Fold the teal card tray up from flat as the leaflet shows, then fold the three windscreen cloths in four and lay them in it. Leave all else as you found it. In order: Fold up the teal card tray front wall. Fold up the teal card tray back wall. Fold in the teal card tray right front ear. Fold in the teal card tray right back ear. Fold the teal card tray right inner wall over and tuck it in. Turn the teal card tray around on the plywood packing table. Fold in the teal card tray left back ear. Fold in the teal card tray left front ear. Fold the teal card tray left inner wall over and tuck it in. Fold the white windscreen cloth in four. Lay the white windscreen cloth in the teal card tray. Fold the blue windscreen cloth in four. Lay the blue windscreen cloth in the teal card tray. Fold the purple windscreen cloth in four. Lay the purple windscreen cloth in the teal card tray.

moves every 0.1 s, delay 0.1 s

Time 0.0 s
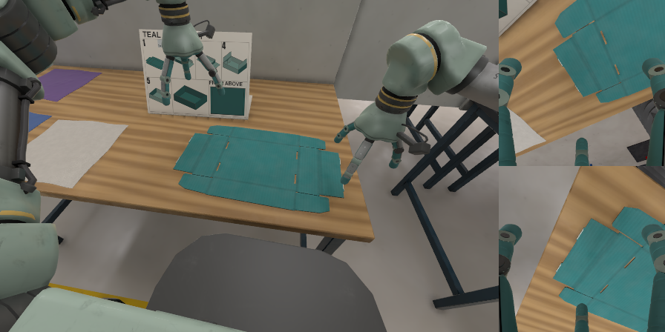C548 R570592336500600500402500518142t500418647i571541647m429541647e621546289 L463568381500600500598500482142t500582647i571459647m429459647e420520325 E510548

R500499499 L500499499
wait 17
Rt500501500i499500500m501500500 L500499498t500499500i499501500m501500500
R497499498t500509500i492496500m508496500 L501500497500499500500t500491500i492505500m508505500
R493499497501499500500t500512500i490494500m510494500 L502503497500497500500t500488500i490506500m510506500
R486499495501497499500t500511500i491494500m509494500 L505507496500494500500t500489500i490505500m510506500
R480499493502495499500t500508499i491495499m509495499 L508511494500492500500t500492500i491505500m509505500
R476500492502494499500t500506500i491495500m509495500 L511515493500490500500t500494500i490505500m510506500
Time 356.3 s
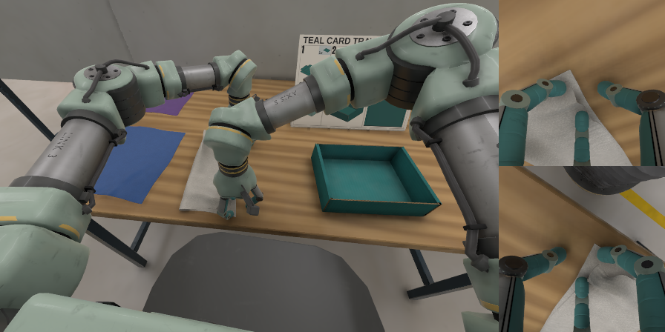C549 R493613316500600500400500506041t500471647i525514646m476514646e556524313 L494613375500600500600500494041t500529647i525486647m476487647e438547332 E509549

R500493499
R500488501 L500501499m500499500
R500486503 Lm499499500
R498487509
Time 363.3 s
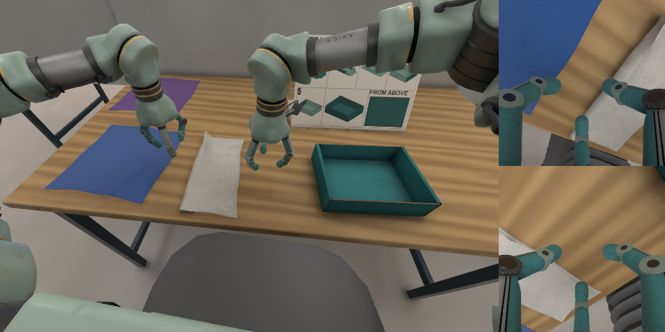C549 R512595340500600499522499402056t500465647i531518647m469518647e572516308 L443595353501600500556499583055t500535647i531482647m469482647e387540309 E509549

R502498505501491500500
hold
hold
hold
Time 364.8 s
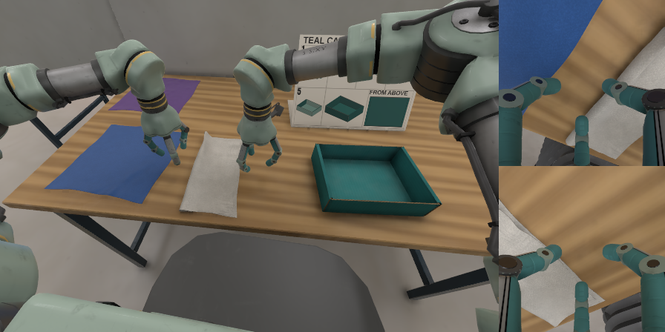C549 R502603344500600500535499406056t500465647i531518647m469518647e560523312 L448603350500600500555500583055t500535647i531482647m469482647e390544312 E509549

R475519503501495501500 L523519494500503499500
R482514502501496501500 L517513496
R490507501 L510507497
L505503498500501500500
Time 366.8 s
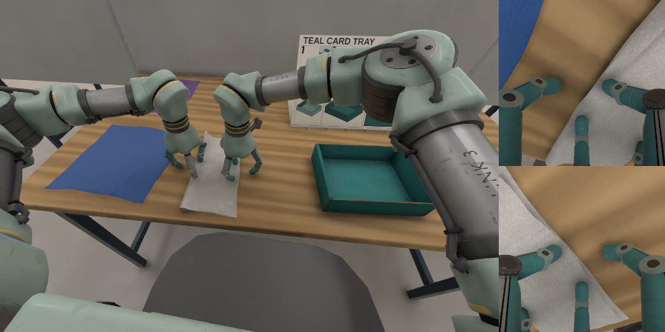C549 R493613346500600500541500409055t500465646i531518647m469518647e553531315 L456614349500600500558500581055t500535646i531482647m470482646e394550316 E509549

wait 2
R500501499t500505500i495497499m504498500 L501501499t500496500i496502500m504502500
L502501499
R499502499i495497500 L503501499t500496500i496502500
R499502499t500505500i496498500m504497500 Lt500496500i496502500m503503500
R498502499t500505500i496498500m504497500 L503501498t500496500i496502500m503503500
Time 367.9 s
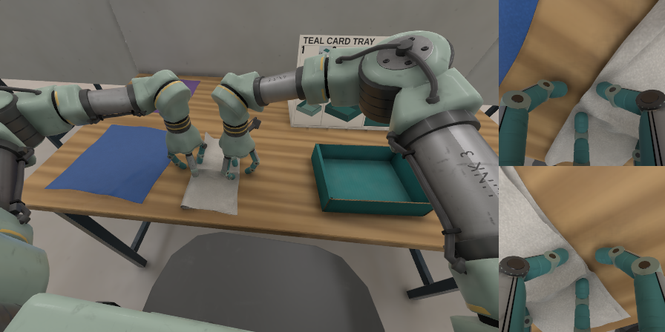C549 R492613346500600500541500409036t500475646i522512647m476514646e551531315 L457614349501600500558500581038t500527646i523487647m476485646e395550317 E509549

R499502499t500504501i496498500m503498501 L503501498t500496500i496502500m503503500
R499502499t500504501i496498500m503498501 L503501498t500495500i496502500m503503500
R498502499t500504500i496498500 L503502498t500495500i496502500m503503500
Rt500505500i496498500m504497500 L503501498t500495500i496502500m503503500
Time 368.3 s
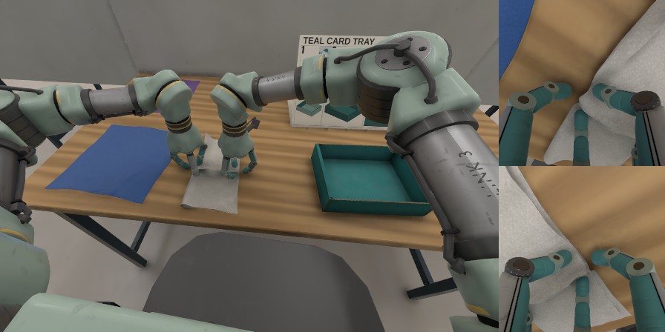C549 R492613346500600500541500409028t500479647i517510647m480513647e551531315 L458614349501600500558500581029t500522646i519489647m480487646e396550317 E509549

R498502498t500505500i496497500m504497500 L503502498t500495500i496502500m503503500
R498502498t500505500i495497500m503497500 Lt500495500i496502500m503503500
Rt500505500i495497500m503497501 L503502498t500495500i496503500m503503500
R498503498t500505500i495497500m503497500 Lt500495500i495503500m503503500
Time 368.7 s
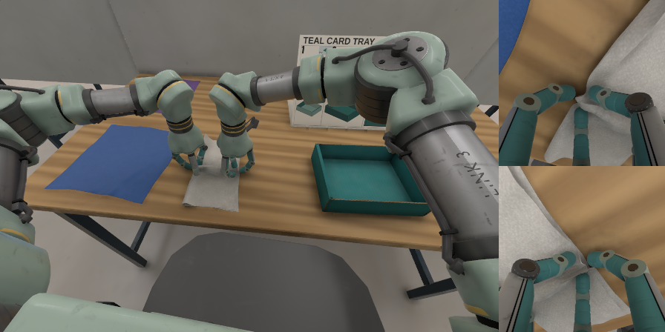C549 R491613346500600500541500409017t500484647i513507647m484511646e550531315 L459613349501600500558499581020t500516647i514492647m483489646e396550317 E509549

Rt500501500i495497500m503496500 L503502498t500501500i495503500m504503500
R499503498i495497500m504496500 Li494503499m504503500
Rt500499500i494497499m500498500 Lt500502500i494504499m504503500
Ri493497499 Li494503499m504503500
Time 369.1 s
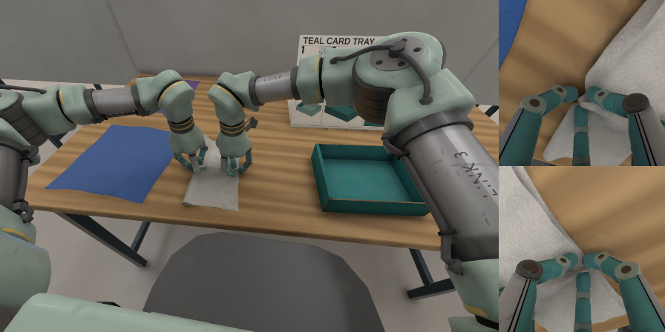C549 R490613346500600500541500409013t500485647i510505648m486510647e549531315 L459613349500600500558500581014t500516646i511494647m486491647e397550318 E509549

Ri492497498 Li495503499m504503500
Ri492496499 Li495503500m504503500
Rt500503499i493497497m503497499 Li495503500m504504500
Rt500508496i488494492m510493495 Li495503500m500501500
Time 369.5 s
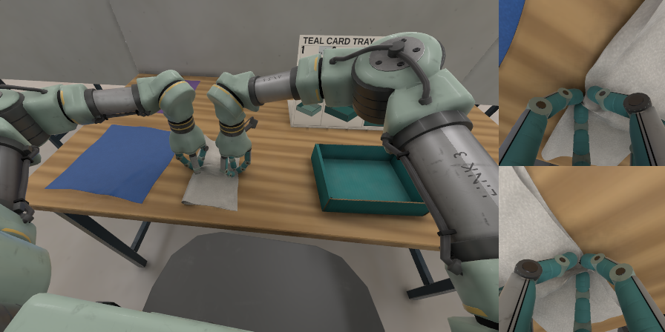C549 R490613346500600500541500409011t500485647i506503649m485510647e549531315 L460613349500600500558500581008t500516647i506497647m489493647e397550318 E509549

Rt500513494i482491487m516490491 Lt500497499i495502497m503503498
Rt500514493i481490486m517490490 Lt500492497i489505493m510506495
Rt500510495i484493489 Lt500487494i484508488m516510490
Lt500487493i482509487m517510489
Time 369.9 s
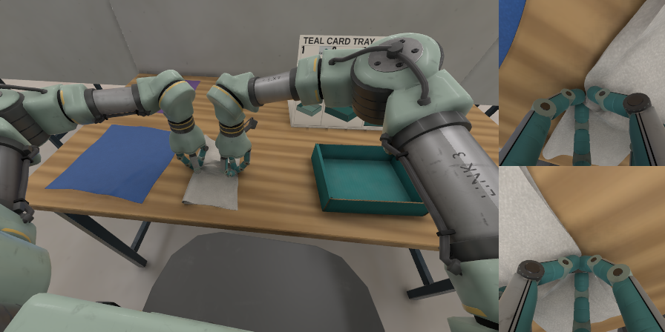C549 R490614346500600500541500409003t500490645i503500646m487507645e549531315 L460614349500600500558500581004t500514646i505499647m490494646e397550318 E509549

R501501499 Lt500488494
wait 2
R501500499 L500500499
R501499499t500514492i478489483m521488487 Lt500483491i477512482m522512485
Rt500515492i477489482m522488486 L500499499i475513481m523513484
R501498499m522488486 L500498499t500482490i475513480
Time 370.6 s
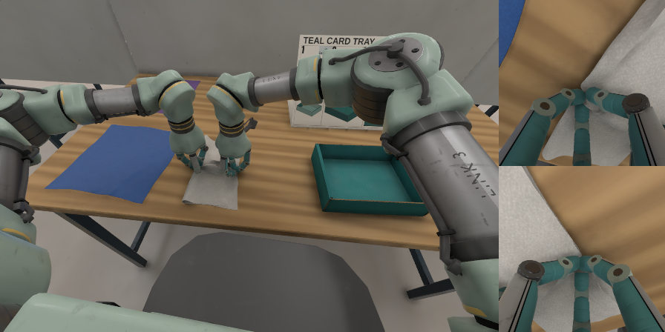C549 R490614346500600500541500409001t500491645i503500646m488506645e549531315 L460614349500600500558500581004t500514646i505499647m490495646e397550318 E509549

Lm523513483
R501497499t500515491i477488481 L501497499
R501495499 L501496499
R501493499 L501493499
R501488499 L501488499
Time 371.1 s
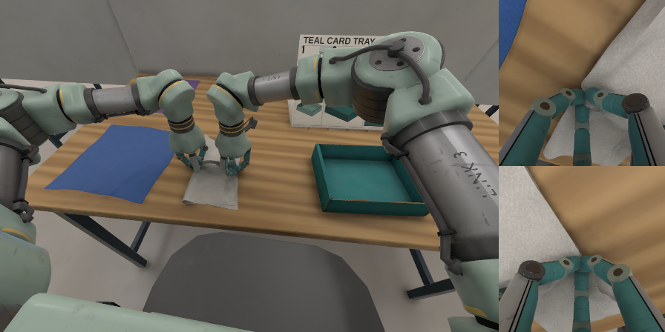C549 R490613346500600500541500409001t500491645i503500646m488506645e549531315 L460613349500600500558500581003t500514646i505499647m491495646e397550317 E509549

R501483499 L501483499
R501478499 L501478498
R501476499 L500476498
R501476498 L501475499
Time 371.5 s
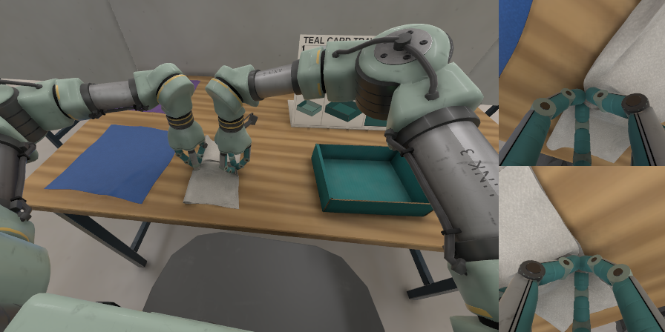C549 R490608346500600500541500409001t500491645i503500646m488506645e550527314 L460609349500600500558500581003t500513646i504499647m491495646e397547317 E509549

R501477499 L500477499
R501481498 L501480499
R501485499 L501485499
hold
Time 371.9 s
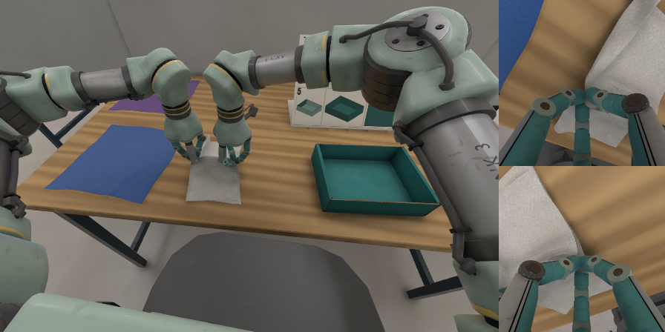C549 R490602346500600500541500409001t500491645i503500646m488506645e550524313 L460602349500600500558500581003t500513646i504499647m491495646e397543317 E509549

hold
hold
hold
R501494498 L501494499
R501489498 L501488499
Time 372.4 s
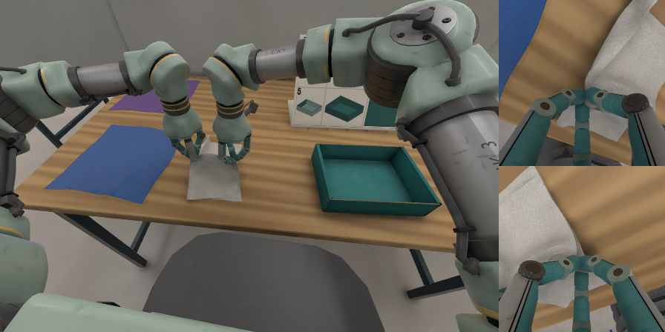C549 R490601346500600500541500409001t500491645i503500646m488506645e550523312 L460601349500600500558500581003t500513646i504499647m491495646e397543317 E509549

R501478498 L501478499
R502470499 L502470499
R504463499 L503463499
R505461499 L505461499
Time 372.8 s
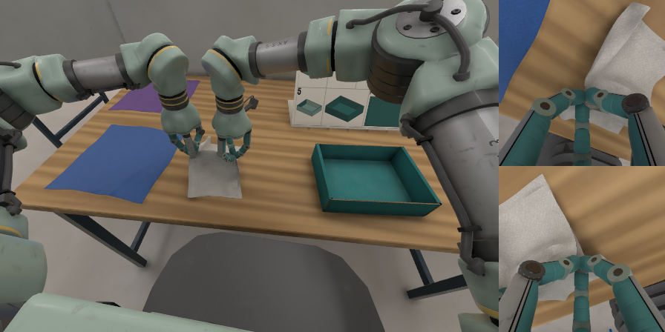C549 R490595346500600500541500409001t500491645i503500646m488506645e550519311 L460595349500600500558500581003t500513646i504499647m491495646e397539317 E509549

R506461499 L506461499
R507462500 L507462499
R509464500 L509464500
R512466501 L511466500
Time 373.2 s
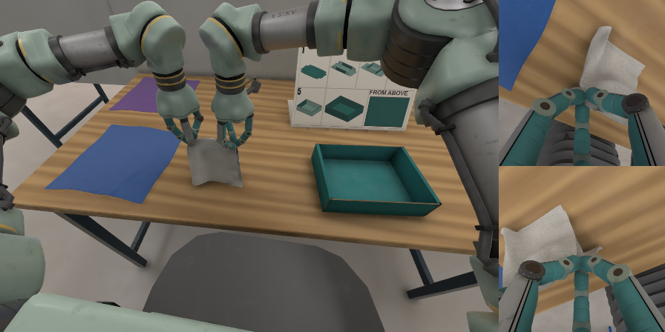C549 R492584346500600500541500409001t500491645i503500646m488506645e551512308 L461584349500600500558500581003t500513646i504499647m491495646e400532317 E509549

R516467501500499500500 L516467501
R521469502 L521469502500499500500
R527470503 L527470503
R532471505e520483494 L531471504
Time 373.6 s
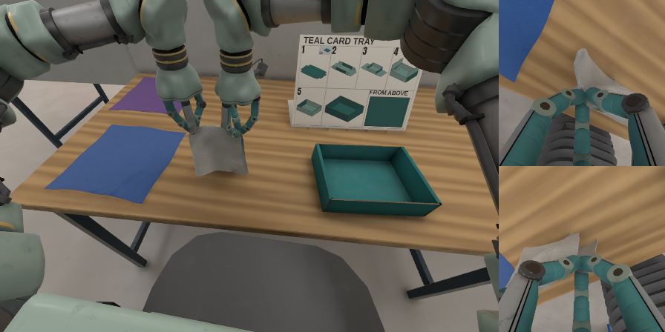C549 R496574347500600500542500409001t500491645i503500646m488506645e555507306 L466574350500600500558500581003t500513646i504499647m491495646e405526318 E509549

R535473506 L535473505
R537476506500499500500 L537475505501499500500
R537480506 L537480505
R537484506 L537484505
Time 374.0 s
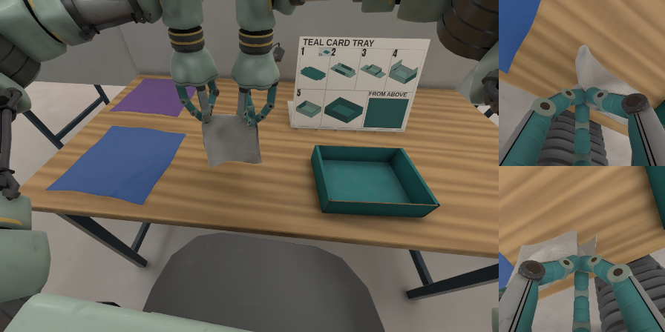C549 R504573349500600500542500409001t500491645i503500646m488506645e559508303 L473573351500600500558500582003t500513646i504499647m491495646e412526322 E509549

R537487506 L536487505500499500500
R536489506500499500500 L536489505
R537491506 L536490505500499500500
R537492506 L537491506
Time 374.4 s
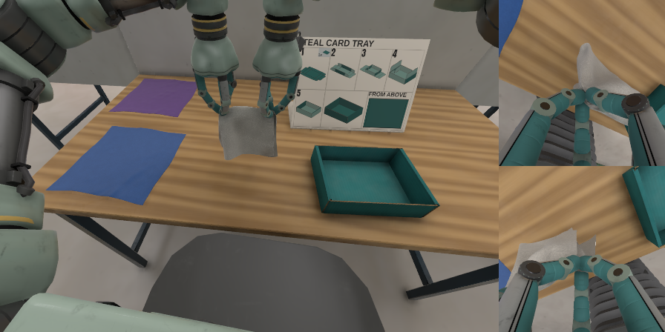C549 R514569351500600500542500409001t500491645i503500646m488506645e566507301 L484569353500600500557500582003t500513646i504499647m491495646e423523324 E509549

R538493507500499500500 L537492506501499500500
R538493507 L538493506
R538494507 L539494506501499500500
R539494507500499499500 L539495506500499500500
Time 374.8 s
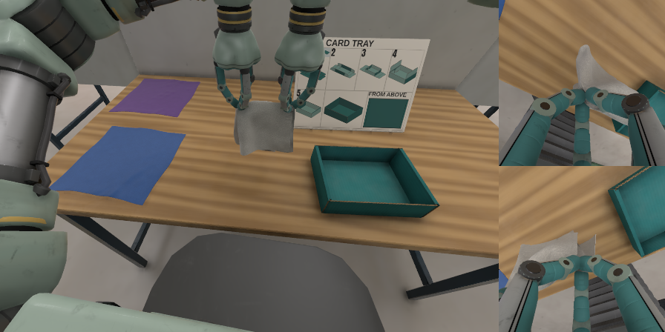C549 R525567353500600500543500410001t500491645i503500646m488506645e572507299 L495567355500600500556500583003t500513646i504499647m491495646e434522326 E509549

R539495507 L539496506500499500500
R537496507 L537497506500499500500
R531497506501499500500 L531497505
R523498504 L523498504
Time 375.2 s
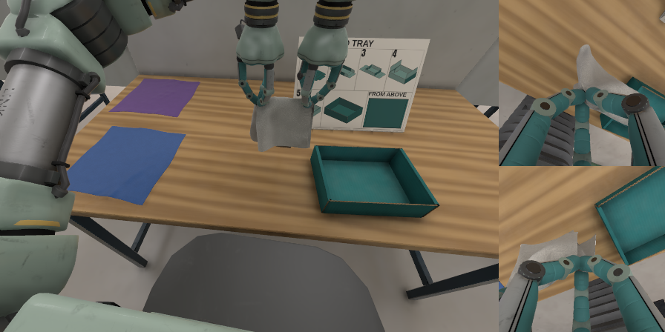C549 R537566356500600499544499410001t500491645i503500646m488506645e578507298 L506566358500600500555500583003t500513646i504499647m491495646e446521326 E509549

R514498502 L513498502
hold
hold
L500499499
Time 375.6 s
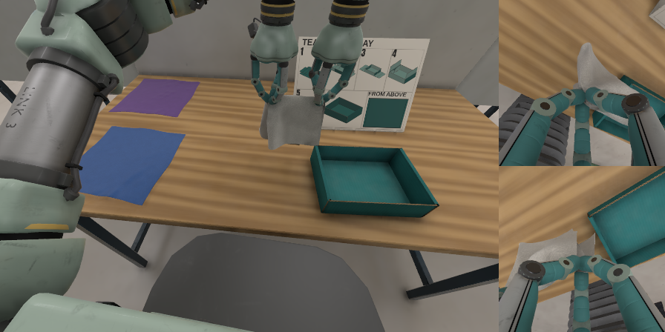C549 R543563358500600500546500411001t500491645i503500646m488506645e583504299 L513563360500600500554500584003t500513646i504499647m491495646e452517326 E509549

hold
hold
hold
hold
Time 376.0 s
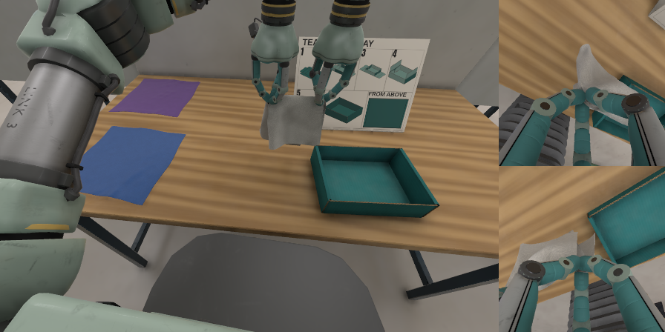C549 R542566357500600500545500410001t500491645i503500646m488506645e580507297 L511566359500600500555500583003t500513646i504499647m491495646e450521326 E509549

R499499498
R498499498 L498499499
hold
hold
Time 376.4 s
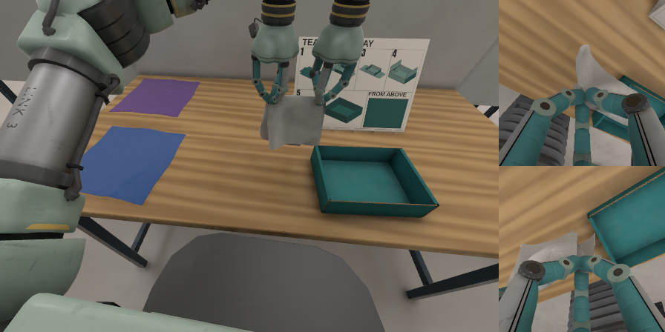C549 R543563358500600500546500411001t500491645i503500646m488506645e583504299 L513563360500600500554500584003t500513646i504499647m491495646e452518326 E509549

hold
hold
B500499500
B500493500
B500481500
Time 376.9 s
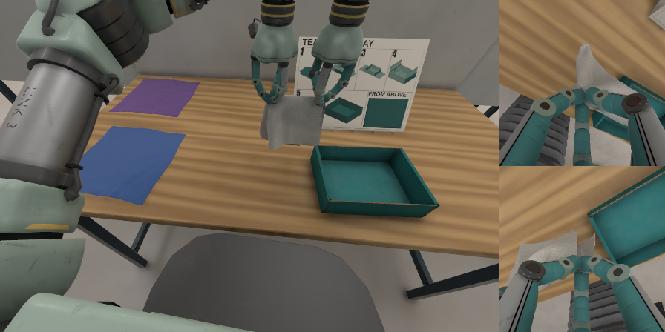C549 R543563358500600500546500411001t500491645i503500646m488506645e584504299 L513563360500600500554500584003t500513646i504499647m491495646e453518326 E509549

B500466500
B500452500
R507499497500500501500 B500442500
B500436500
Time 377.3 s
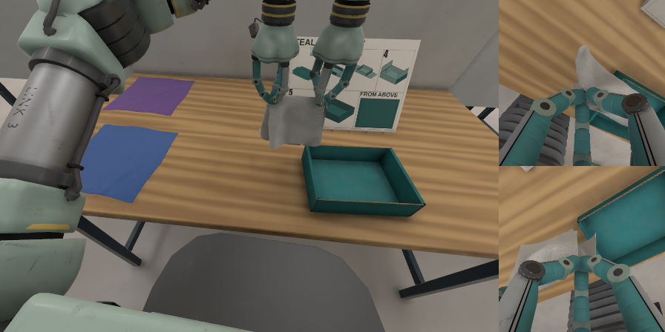C549 R549564359500600500546500411001t500491645i503500646m488506645e593505299 L519564360500600500554500584003t500513646i504499647m491495646e463518326 E509549

B500434500
B500436500
B500442500
B500451500
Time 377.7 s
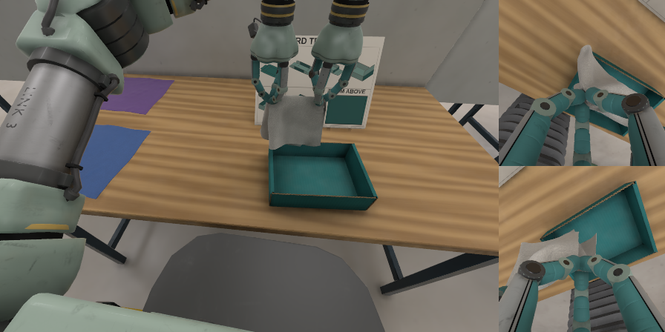C549 R550564356500600500545500410001t500491645i503500646m488506645e590505297 L519564359500600500555500583003t500513646i504499647m491495646e460518325 E509549

B500462499
B500476499
hold
hold
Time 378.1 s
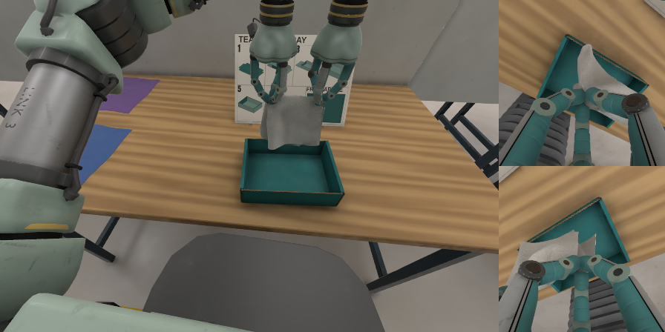C549 R543563357499600500545500411001t500491645i503500646m488506645e581504298 L513563359499600500555500583003t500513646i504499647m491495646e450517326 E509549

hold
hold
hold
hold
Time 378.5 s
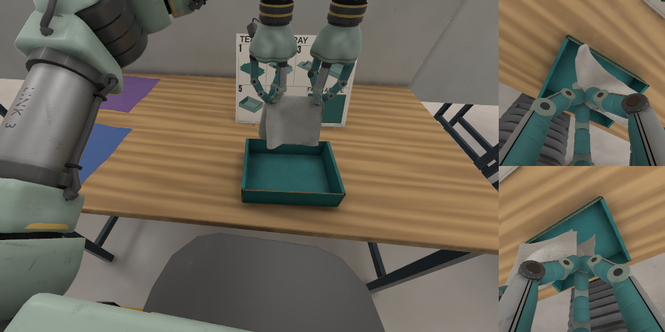C549 R543563357500600500545500411001t500491645i503500646m488506645e582504298 L512563359500600500555500583003t500513646i504499647m491495646e452517326 E509549

hold
hold
hold
hold
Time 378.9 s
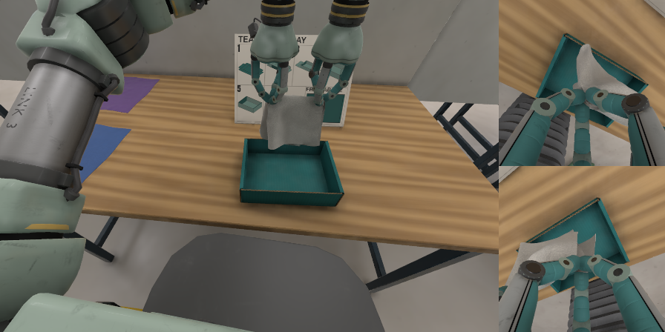C549 R542563357500600500545500411001t500491645i503500646m488506645e581504298 L512563359500600500555500583003t500513646i504499647m491495646e451517326 E509549

hold
hold
B500504500
B500515500
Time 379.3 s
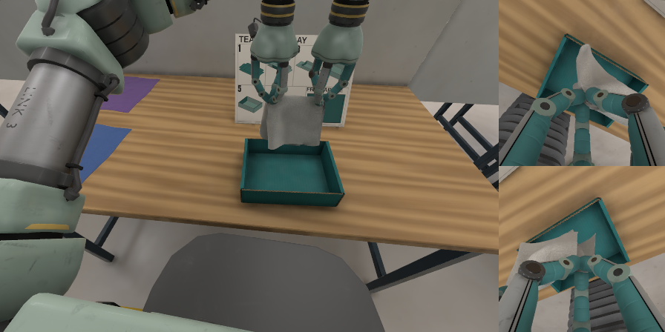C549 R543563357500600500545500411001t500491645i503500646m488506645e581504298 L512563359500600500555500583003t500513646i504499647m491495646e451517326 E509549

B500531500
B500546500
B500557500
B500561500
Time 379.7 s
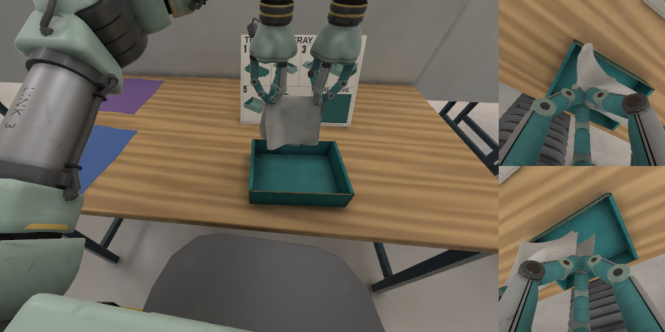C549 R537562358500600500544500410001t500491645i503500646m488506645e570503299 L506562360500600500556500583003t500513646i504499647m491495646e440517328 E509549

B500557500
B500547500
B500532500
B500516500
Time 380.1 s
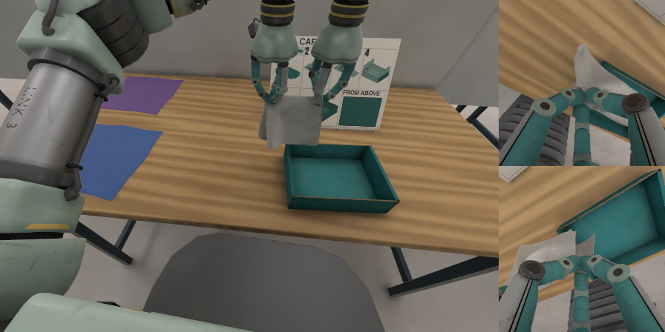C549 R538562359501600500545500411001t500491645i503500646m488506645e578503300 L508562361501600500555500584003t500513646i504499647m491495646e447516328 E509549

hold
hold
hold
hold
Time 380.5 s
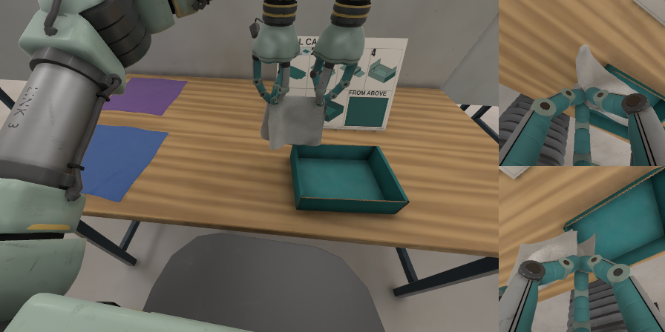C549 R547561356500600500545500411001t500491645i503500646m488506645e585502297 L516561358500600500555500584003t500513646i504499647m491495646e455515324 E509549

hold
hold
hold
hold
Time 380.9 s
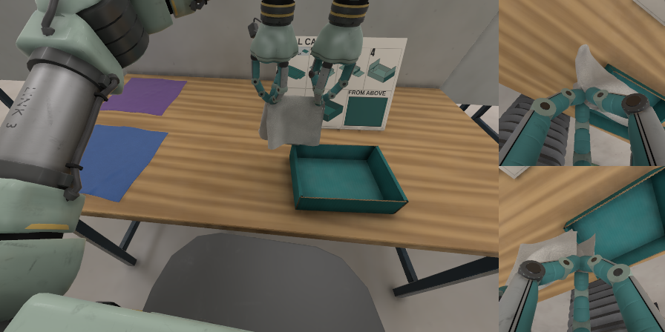C549 R544561356500600500546500411001t500491645i503500646m488506645e584502297 L514561358500600500554500584003t500513646i504499647m491495646e453515325 E509549

hold
hold
hold
R496498500 L496498500
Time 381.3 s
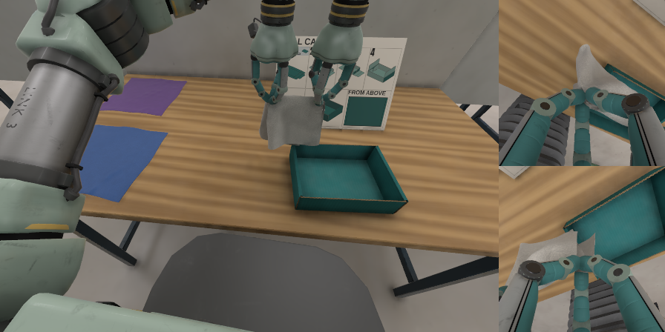C549 R544561356500600500546500411001t500491645i503500646m488506645e584502297 L514561358500600500554500584003t500513646i504499647m491495646e453515325 E509549

R493497501 L493497502
R486495504 L486495505
R480494507500501500500 L481494507500501500500
R476494509 L476493509
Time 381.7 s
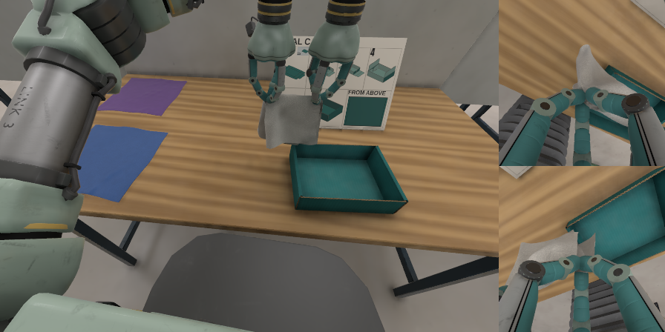C549 R542560358500600500545500411001t500491645i503500646m488506645e581502298 L511560360500600500555500584003t500513646i504499647m491495646e451515324 E509549

R474495510 L474494511
R474496511 L474495512500501500500
R474496511500501500500 L474496512
R475497511 L476497511
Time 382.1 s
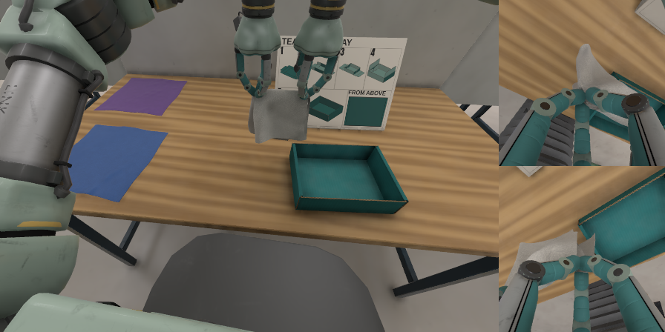C549 R534559361500600500545500411001t500491645i503500646m488506645e572503301 L504559363500600500555500583003t500513646i504499647m491495646e447514324 E509549

R477497511 L476497511500501500500
R478498511501501500500 L478498511
R479499511 L478499512
R479503511501501500500 L479502513
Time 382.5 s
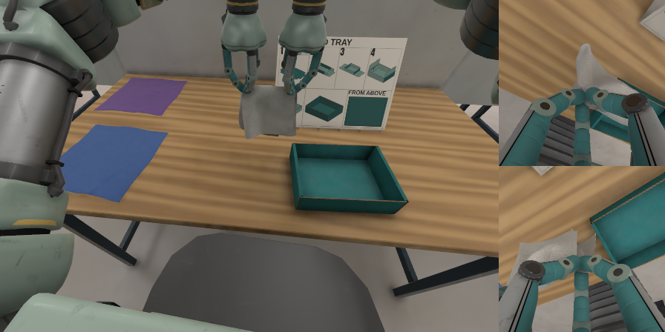C549 R527558365500600500544500410001t500491645i503500646m488506645e563505304 L497558367500600500556500583003t500513646i504499647m491495646e443513324 E509549

R478506512 L479506513500501501500
R478511513500501500500 L479511514
R478515514 L479515515
R480519513500501500500 L480518514501501500500
